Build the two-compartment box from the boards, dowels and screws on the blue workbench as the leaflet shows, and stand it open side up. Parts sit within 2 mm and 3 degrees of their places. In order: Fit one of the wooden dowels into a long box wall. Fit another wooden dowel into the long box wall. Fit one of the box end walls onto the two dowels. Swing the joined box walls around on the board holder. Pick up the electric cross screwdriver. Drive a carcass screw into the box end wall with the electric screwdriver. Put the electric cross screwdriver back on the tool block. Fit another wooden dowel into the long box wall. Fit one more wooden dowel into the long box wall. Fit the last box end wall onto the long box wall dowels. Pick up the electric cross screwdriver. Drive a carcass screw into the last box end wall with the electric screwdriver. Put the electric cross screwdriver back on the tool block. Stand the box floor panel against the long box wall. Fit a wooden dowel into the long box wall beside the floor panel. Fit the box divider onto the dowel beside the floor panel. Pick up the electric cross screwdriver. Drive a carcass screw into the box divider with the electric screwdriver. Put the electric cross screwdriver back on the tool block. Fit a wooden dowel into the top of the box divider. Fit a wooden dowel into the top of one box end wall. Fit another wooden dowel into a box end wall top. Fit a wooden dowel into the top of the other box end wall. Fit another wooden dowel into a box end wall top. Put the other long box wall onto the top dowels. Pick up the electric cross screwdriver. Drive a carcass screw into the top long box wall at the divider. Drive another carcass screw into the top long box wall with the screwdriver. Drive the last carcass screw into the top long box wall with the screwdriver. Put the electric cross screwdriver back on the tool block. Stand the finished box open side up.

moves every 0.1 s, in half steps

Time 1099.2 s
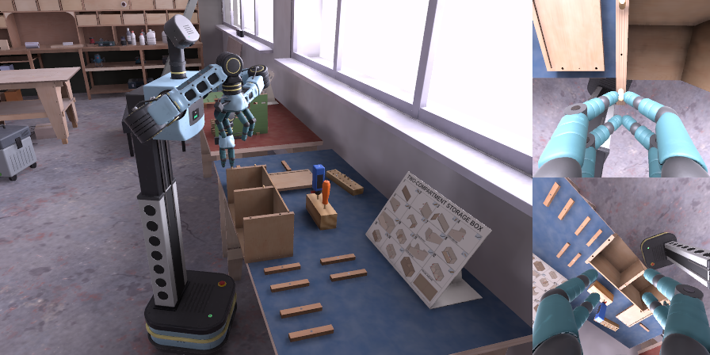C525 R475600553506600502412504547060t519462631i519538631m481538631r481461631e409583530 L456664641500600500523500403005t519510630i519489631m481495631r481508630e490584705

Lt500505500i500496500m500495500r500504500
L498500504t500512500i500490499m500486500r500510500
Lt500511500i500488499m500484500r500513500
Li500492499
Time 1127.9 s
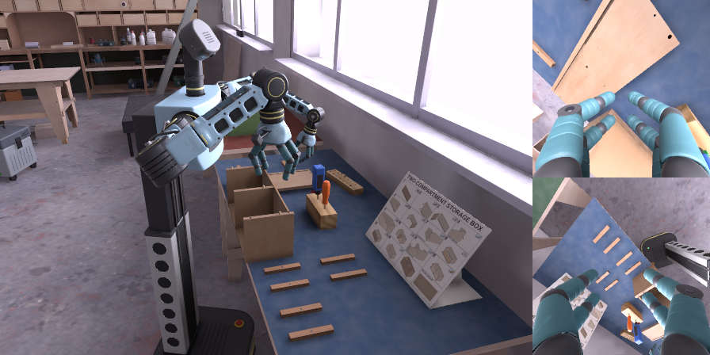C525 R505600481506600502412504547060t519462631i519538631m481538631r481461631e439583457 L537672675470595505583529452016t519516631i519484631m481484631r481516631e487592700

L555572633491434484500
L540580636496442477500
L526580640501448473500
L508576643509454471500
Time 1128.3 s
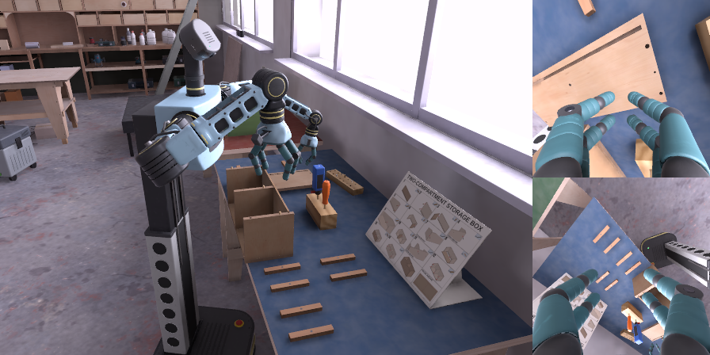C525 R505600481506600502412504547060t519462631i519538631m481538631r481461631e439583457 L545685696479597491596519482016t519516631i519484631m481484631r481516631e488597699

L497568644514460471500
L489556633516466475500
L485542619516472479500
L486530593514480483500
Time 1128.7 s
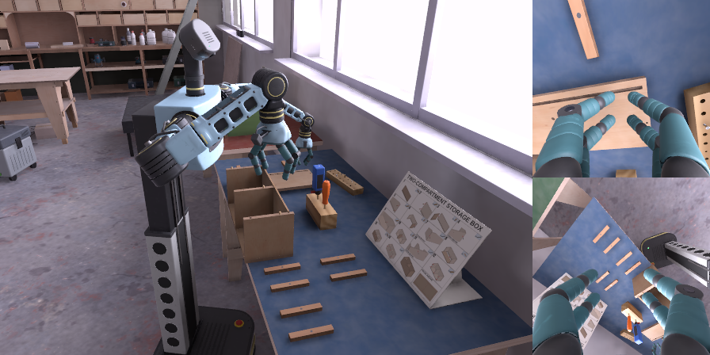C525 R504599481506600502412504547060t519462631i519538631m481538631r481461631e439583457 L545696720495600496600506505016t519516631i519484631m481484631r481516631e486601700

L488520568511486488500
L491510541507492490500
L494504519e502498501
hold
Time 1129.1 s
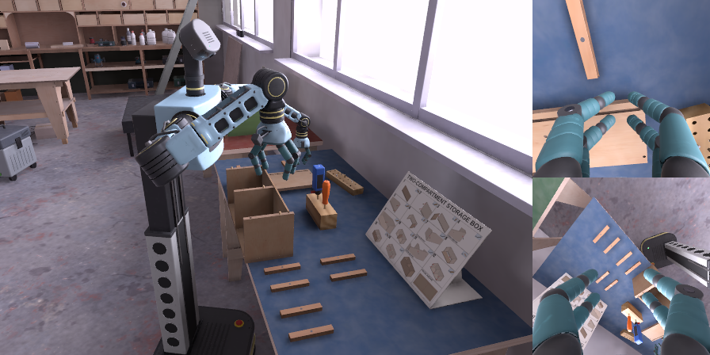C525 R505600481506600502412504547060t519462631i519538631m481538631r481461631e439583457 L544698727499600499600501510016t519516631i519484631m481484631r481516631e484602701

hold
hold
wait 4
L497498496
L498498495
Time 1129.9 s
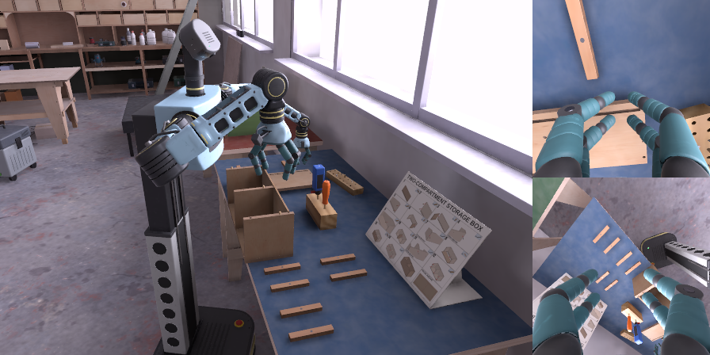C525 R505600481506600502412504547060t519462631i519538631m481538631r481461631e439583457 L544698727500600499600500510016t519516631i519484631m481484631r481516631e485602701

hold
hold
hold
B500501499
